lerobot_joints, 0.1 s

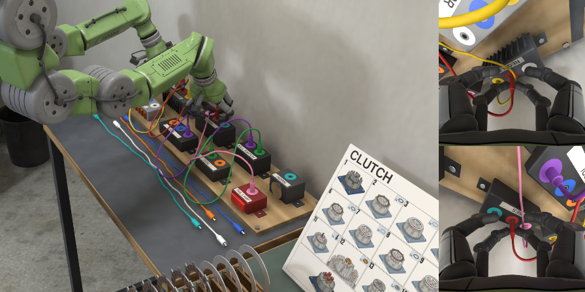R joints -21 9 48 38 30 -84 -82, 627 39 84, 34 23 -91, -60 80 -2, 36, tips 18 -26 131, 18 26 130, -18 12 144, -18 -10 144. L joints 15 4 49 43 48 -96 -114, 627 262 81, 35 -24 -91, 60 80 3, 36, tips 18 26 131, 18 -26 130, -18 -10 144, -18 12 144. Torso joints 783. Base. Camera -161 -1246 904, 45 72 -52, 85 -53 1
{"right_j1.pos": -21.1, "right_j2.pos": 9.2, "right_j3.pos": 48.0, "right_j4.pos": 37.5, "right_j5.pos": 30.1, "right_j6.pos": -84.2, "right_j7.pos": -82.4, "right_grip.pos": 29, "right_thumb_x.pos": 18.4, "right_thumb_y.pos": -26.3, "right_thumb_z.pos": 130.7, "right_index_x.pos": 18.4, "right_index_y.pos": 26.1, "right_index_z.pos": 130.3, "right_middle_x.pos": -18.4, "right_middle_y.pos": 11.7, "right_middle_z.pos": 144.0, "right_ring_x.pos": -18.4, "right_ring_y.pos": -10.2, "right_ring_z.pos": 143.6, "left_j1.pos": 15.0, "left_j2.pos": 4.2, "left_j3.pos": 49.0, "left_j4.pos": 43.2, "left_j5.pos": 47.9, "left_j6.pos": -95.9, "left_j7.pos": -114.0, "left_grip.pos": 29, "left_thumb_x.pos": 18.4, "left_thumb_y.pos": 26.3, "left_thumb_z.pos": 130.8, "left_index_x.pos": 18.4, "left_index_y.pos": -26.1, "left_index_z.pos": 130.1, "left_middle_x.pos": -18.4, "left_middle_y.pos": -10.0, "left_middle_z.pos": 143.5, "left_ring_x.pos": -18.4, "left_ring_y.pos": 12.1, "left_ring_z.pos": 144.3, "t1.pos": 783.2, "forward.pos": 0.0, "left.pos": 0.0, "turn_left.pos": 0.0}

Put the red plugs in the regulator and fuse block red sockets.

{"right_j1.pos": -21.1, "right_j2.pos": 10.1, "right_j3.pos": 47.1, "right_j4.pos": 36.6, "right_j5.pos": 29.9, "right_j6.pos": -84.1, "right_j7.pos": -82.5, "right_grip.pos": 29, "right_thumb_x.pos": 18.4, "right_thumb_y.pos": -25.6, "right_thumb_z.pos": 129.9, "right_index_x.pos": 18.4, "right_index_y.pos": 26.0, "right_index_z.pos": 131.3, "right_middle_x.pos": -19.4, "right_middle_y.pos": -0.4, "right_middle_z.pos": 139.3, "right_ring_x.pos": -18.4, "right_ring_y.pos": 2.0, "right_ring_z.pos": 138.6, "left_j1.pos": 14.8, "left_j2.pos": 4.8, "left_j3.pos": 48.2, "left_j4.pos": 42.5, "left_j5.pos": 47.3, "left_j6.pos": -95.6, "left_j7.pos": -114.0, "left_grip.pos": 29, "left_thumb_x.pos": 18.4, "left_thumb_y.pos": 26.2, "left_thumb_z.pos": 130.8, "left_index_x.pos": 18.4, "left_index_y.pos": -26.3, "left_index_z.pos": 130.2, "left_middle_x.pos": -19.4, "left_middle_y.pos": 1.1, "left_middle_z.pos": 139.7, "left_ring_x.pos": -21.4, "left_ring_y.pos": 0.1, "left_ring_z.pos": 139.9, "t1.pos": 782.4, "forward.pos": 0.0, "left.pos": 0.0, "turn_left.pos": 0.0}
